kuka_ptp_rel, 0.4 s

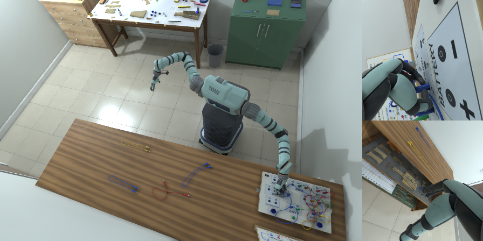R joints -62 56 98 122 132 -89 15, 244 -551 192, -1 -15 -99, 100 -1 -1, 81, tips 13 -10 103, 18 89 104, 3 90 105. L joints 1 55 40 101 64 -62 -29, 479 661 36, 30 68 -67, -94 33 -9, 6, tips 12 -25 90, 15 -49 92, 6 -38 52. Torso joints 119. Base. Camera 871 316 1446, -32 -35 -88, -55 83 -13

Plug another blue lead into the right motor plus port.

R: PTP_REL {A1 0.03, A2 -0.03, A3 -0.05, A4 0.00, A5 -0.02, A6 0.00, A7 -0.03}
L: PTP_REL {A1 -3.43, A2 3.27, A3 3.51, A4 9.29, A5 4.49, A6 -7.21, A7 8.11}
L: GRIP(14.1)
L: SET_thumb({thumb_x 1.9, thumb_y 3.1, thumb_z 1.1})
L: SET_index({index_x -1.1, index_y -10.5, index_z -0.8})
L: SET_middle({middle_x 0.0, middle_y 1.8, middle_z 7.5})
